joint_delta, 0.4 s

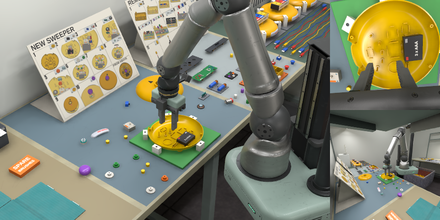R joints 46 17 -13 133 7 30 88, 232 -304 72, 0 0 -100, -47 88 0, 43. Torso joints 486. Base. Camera 764 989 1112, -30 -76 -58, -93 37 0

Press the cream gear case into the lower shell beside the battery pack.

R498604517319509580572500 B500500500
